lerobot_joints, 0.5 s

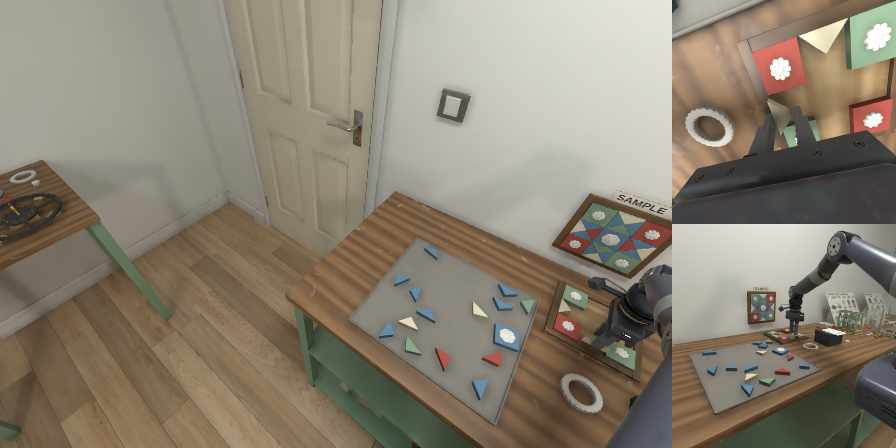R joints 7 71 44 0 65 -98, 683 -77 50, 0 0 -100, 100 3 0, 27. Torso joints 541. Base. Camera 5 206 771, 55 46 -70, 65 -76 0
{"j1.pos": 7.1, "j2.pos": 70.8, "j3.pos": 44.4, "j4.pos": -0.1, "j5.pos": 64.6, "j6.pos": -98.5, "grip.pos": 25, "t1.pos": 541.4, "forward.pos": 0.0, "left.pos": 0.0, "turn_left.pos": 0.0}

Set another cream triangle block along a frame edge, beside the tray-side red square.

{"j1.pos": 7.2, "j2.pos": 72.3, "j3.pos": 43.9, "j4.pos": 0.1, "j5.pos": 63.7, "j6.pos": -98.5, "grip.pos": 20, "t1.pos": 541.5, "forward.pos": 0.0, "left.pos": 0.0, "turn_left.pos": 0.0}
